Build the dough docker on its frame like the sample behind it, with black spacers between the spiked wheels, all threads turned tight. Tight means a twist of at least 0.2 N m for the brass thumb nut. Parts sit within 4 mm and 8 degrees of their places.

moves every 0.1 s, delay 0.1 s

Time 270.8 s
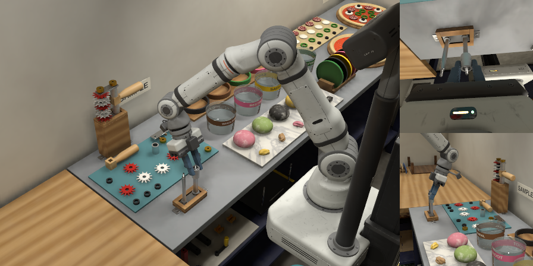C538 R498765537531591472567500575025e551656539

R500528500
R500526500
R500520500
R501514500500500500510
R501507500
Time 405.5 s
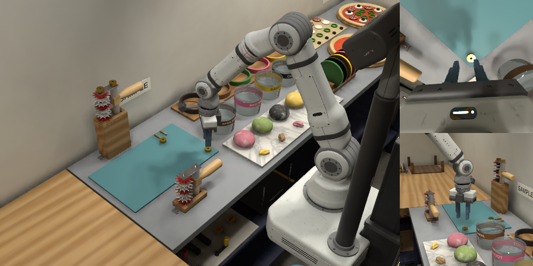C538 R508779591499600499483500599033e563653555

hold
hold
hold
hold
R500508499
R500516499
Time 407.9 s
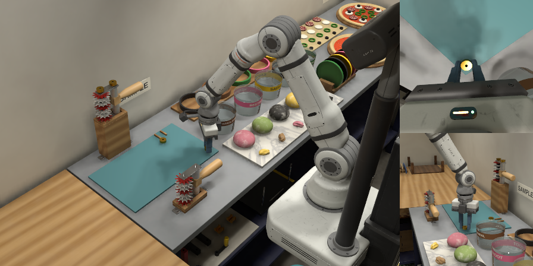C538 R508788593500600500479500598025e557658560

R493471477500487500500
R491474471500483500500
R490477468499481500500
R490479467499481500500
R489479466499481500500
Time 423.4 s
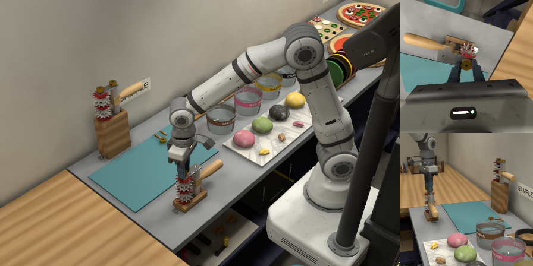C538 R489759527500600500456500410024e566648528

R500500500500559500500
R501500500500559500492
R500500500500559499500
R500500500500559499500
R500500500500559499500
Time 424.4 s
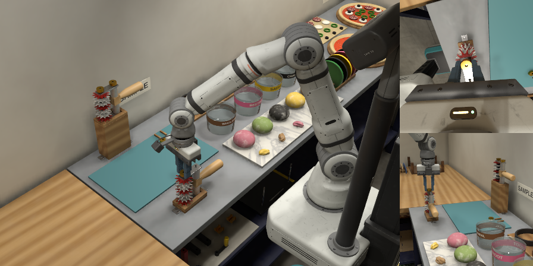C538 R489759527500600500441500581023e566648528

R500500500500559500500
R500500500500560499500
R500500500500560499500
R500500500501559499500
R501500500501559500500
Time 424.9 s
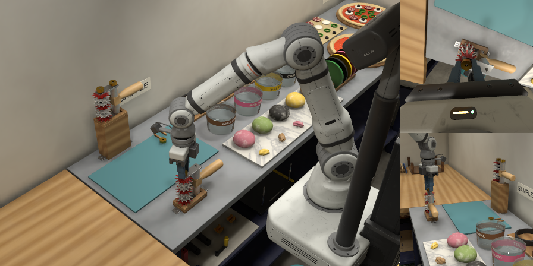C538 R489759527500600500541501591023e565648528

R501500500501559500500
R500500500500559499500
R500500500500559499500
R500500500500559499500
R501500500501559499500
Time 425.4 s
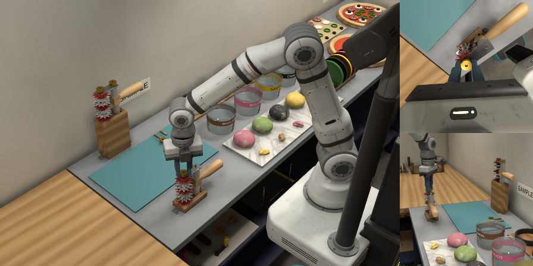C538 R489759527499600500599501511023e566648528

R501500500501559499500
R501500500500559499500
R500500500500559500500
R500500500500559500500
R500500500500555499500
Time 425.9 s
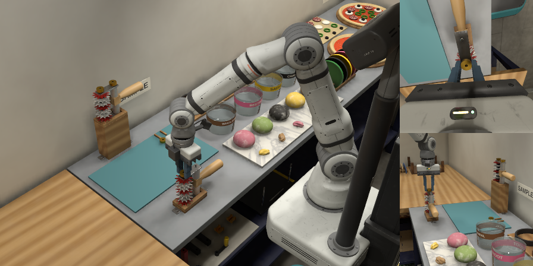C538 R489759527500600500560500420023e566648528

R500500500500536499500
R500500500500515500500
hold
hold
R500500500500477500510
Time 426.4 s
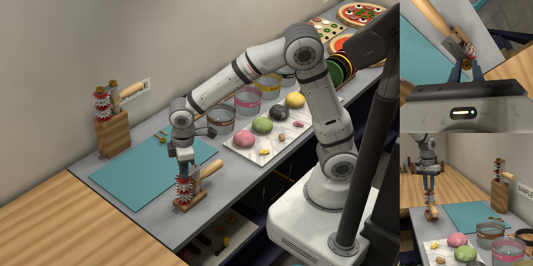C538 R489759527500600500522500402023e565648528

R500500500500454500500
R500500500500442500500
R500500500499441500500
R500499500499441500500
R500499500499441500500
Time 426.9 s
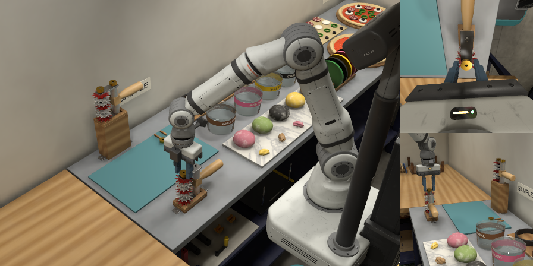C538 R489759527500600500586500450033e565648528

R500500500500441500500
R501500500500441500500
R501500500500441500500
R500499500499441500500
R500500500499441500500
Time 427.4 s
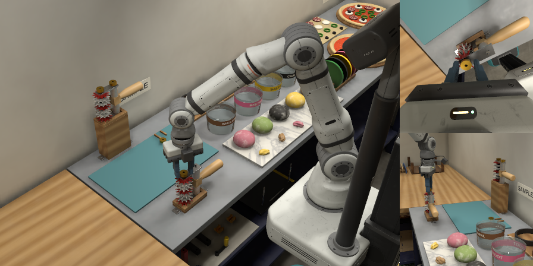C538 R489759527500600500587500549033e565648528

R500500500499441500500
R500500500500441501500
R500500500500441501500
R500500500500441500500
R500500500500441500500
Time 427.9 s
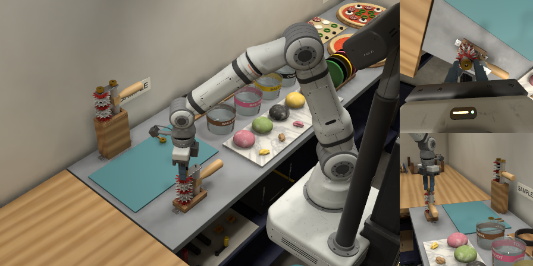C538 R489759527500600500502500600033e566648528

R500500500499441500500
R500499500499441500500
R500499500500441500500
R500500500500441500500
R501500500500441500500
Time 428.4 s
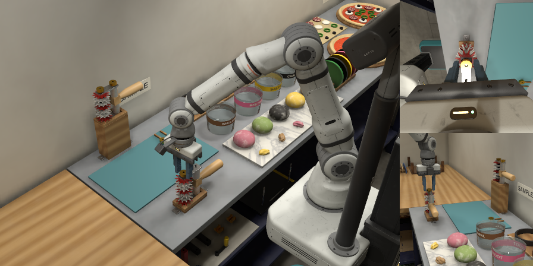C538 R489759527500600500415500552033e565648528

R500500500500441501500
R500500500499440501500
R500500500499441500500
R500500500500441500500
R500500500500441500500
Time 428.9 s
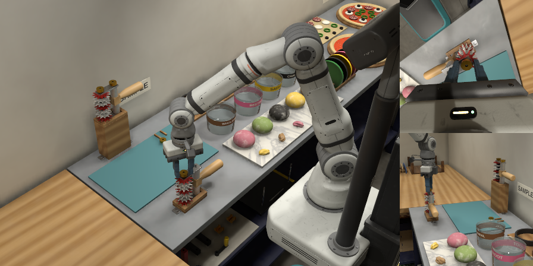C538 R489759527500600500412500453033e565648528

R500499500500441500500
R500499500499449500483
R500500500500487500500
R500500500500529500500
R500500500500554500500
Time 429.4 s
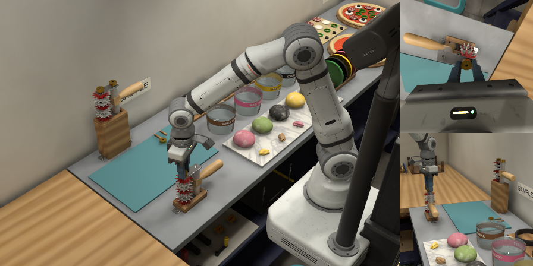C538 R489759527500600500457500410024e565648528

R500500500500559500500
R500500500501559500492
R500500500501559500500
R500500500501559500500
R500500500501559500500
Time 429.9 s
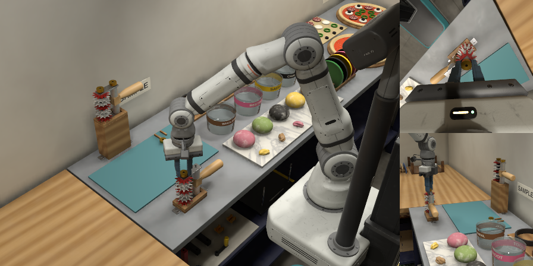C538 R489759527500600500402500480023e565648528

R500500500500559500500
R500500500500559500500
R500500500500559499500
R500500500500559499500
R500500500501559499500
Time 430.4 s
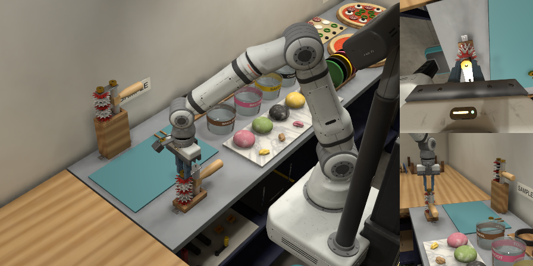C538 R489759527500600500441500581023e566648528

R501500500501559499500
R500500500500559500500
R500500500500560500500
R500500500500560500500
R500500500501559499500
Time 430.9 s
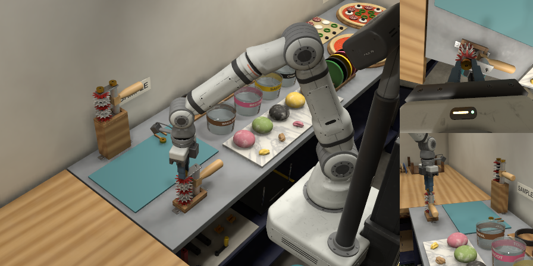C538 R489759527500600500540500591023e565648528

R500500500501559499500
R500500500501559499500
R501500500500559500500
R501500500500559500500
R500500500500559499500
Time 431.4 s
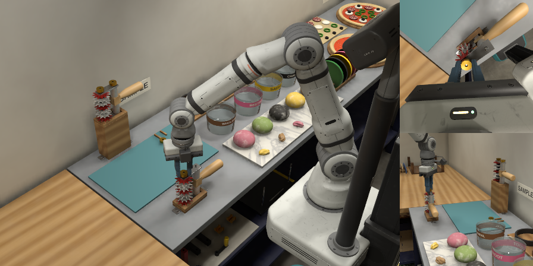C538 R489759527499600500599501512023e566648528

R500501500500559499500
R500500500500559499500
R501501500501559499500
R501501500501559499500
R501501500500555499500
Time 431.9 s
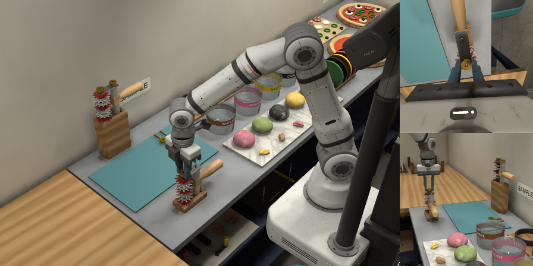C538 R489759527500600500569500427023e565648528

R500500500500536500500
R500500500500515500500
hold
hold
R500500500500477500510
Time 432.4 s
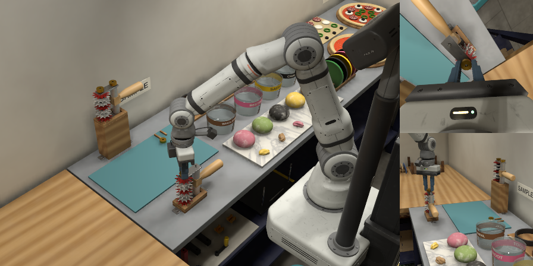C538 R489759527500600500522500403023e566648528

R500500500500454500500
R500500500500442500500
R500500500500441500500
R500500500499441500500
R500500500499441500500
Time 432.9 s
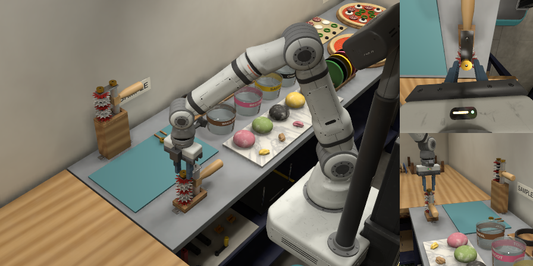C538 R489759527500600500581500441033e565648528

R500500500500441500500
R501500500500441500500
R501499500500441500500
R500499500499441500500
R500500500499441500500
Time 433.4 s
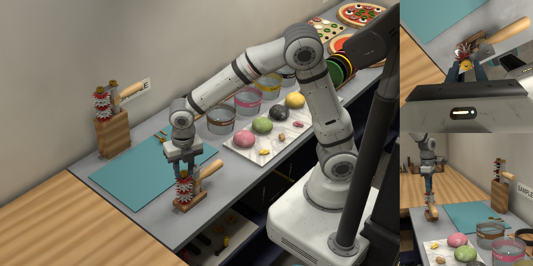C538 R489759527500600500587500549033e565648528

R500500500500441500500
R500500500500441500500
R500500500500441500500
R500500500499441500500
R500500500499441500500
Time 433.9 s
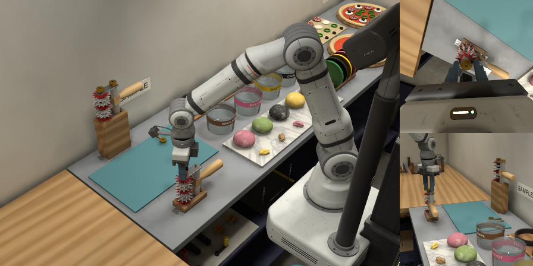C538 R489759527500600500502500600033e565648528

R500499500500441500500
R500500500500441501500
R500500500499441501500
R500500500499441500500
R500499500500441500500
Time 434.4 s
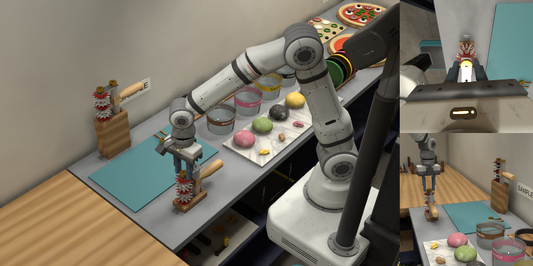C538 R489759527500600499415500552033e565648528

R500500500500441500500
R501500500500441500500
R500500501500441501500
R500500500499441501500
R500499500499441500500
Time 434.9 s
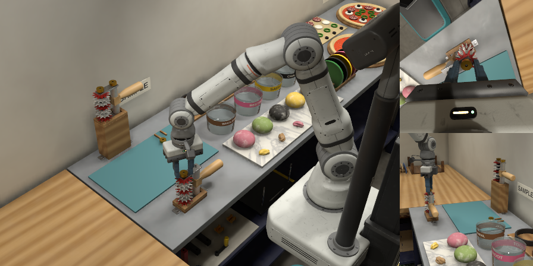C538 R489759527500600500407500462033e565648528

R500500500500441500500
R500500500500448500483
R501500500500485500500
R500500500500527500500
R500500500500551500500
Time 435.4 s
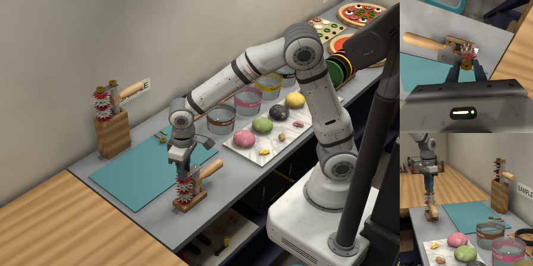C538 R489759527500600500458500409027e565648528

R500500500500555500500
R500500500501555500500
R500500500501556500492
R500500500500556500500
R500500500500556500500
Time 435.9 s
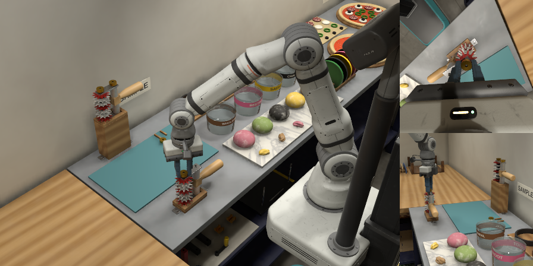C538 R489759527500600500401500483024e565648528

R501500500500555499500
R501500500500555499500
R501500500500555499500
R501500500500556499500
R501500500500556499500
